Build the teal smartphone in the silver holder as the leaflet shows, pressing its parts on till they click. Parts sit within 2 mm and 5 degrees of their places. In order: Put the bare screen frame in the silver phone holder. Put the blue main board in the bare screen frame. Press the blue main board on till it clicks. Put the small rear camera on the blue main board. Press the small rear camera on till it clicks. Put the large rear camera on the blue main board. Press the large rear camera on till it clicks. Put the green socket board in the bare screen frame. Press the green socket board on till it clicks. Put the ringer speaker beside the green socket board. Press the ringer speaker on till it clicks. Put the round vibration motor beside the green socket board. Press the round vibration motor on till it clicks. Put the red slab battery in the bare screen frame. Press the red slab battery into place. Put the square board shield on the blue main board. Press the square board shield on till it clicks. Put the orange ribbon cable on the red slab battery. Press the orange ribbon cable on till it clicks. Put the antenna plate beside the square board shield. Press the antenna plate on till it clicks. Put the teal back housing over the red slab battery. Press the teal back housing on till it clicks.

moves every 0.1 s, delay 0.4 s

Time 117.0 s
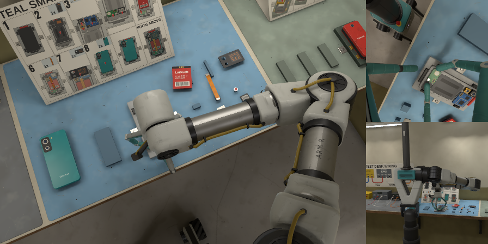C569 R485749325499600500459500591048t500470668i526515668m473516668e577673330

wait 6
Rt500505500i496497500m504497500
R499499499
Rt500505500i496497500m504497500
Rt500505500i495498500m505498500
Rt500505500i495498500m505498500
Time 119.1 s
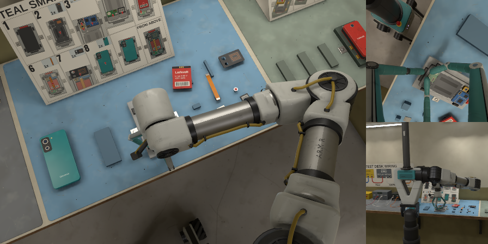C569 R485747325499600500459500591013t500487668i512506667m488507668e577673330

Rt500504500i496497500m505498500
Rt500501499i499499499m501500499
R499499500t500503498i496498498m504498498
R498499501t500504497m504497497
R498499502t500504498i496498498
R497499503
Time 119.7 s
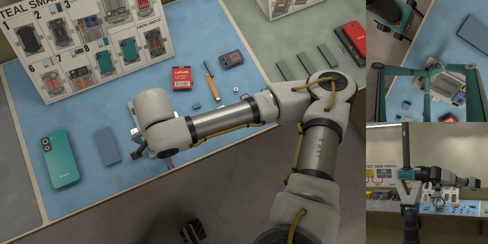C569 R485747325499600500459500591000t500495668i506503668m495503669e577673330

R497499504
R497499504
R497499504
R497499504501500499500
R497499504
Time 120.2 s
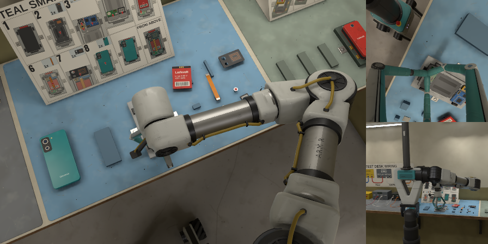C569 R485747326499600500459500591000t500495667i506503668m495503668e577673330

R497499503
R498499502
R499499501
R499499501
R499500500
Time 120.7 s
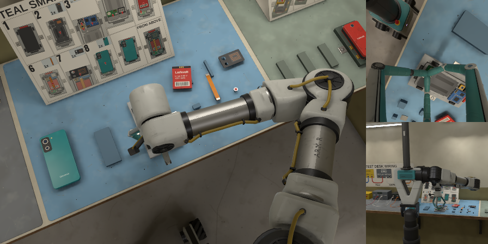C569 R483747328499600500459500591000t500495667i506503668m495503668e575673331

R499503500e502498500
R500506499
R500507499
R500508499
R500509499t500507496i491495494m509494494
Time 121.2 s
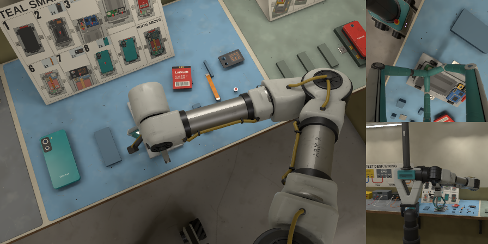C569 R483748329500600500459500591000t500495667i506503668m495503668e575673331

R499512499t500517489i479488485m521488485
R500513499t500525480i470483474m531482474
R500513499t500526480i470482474m531482474
Rt500525481
Ri470482477m531482476
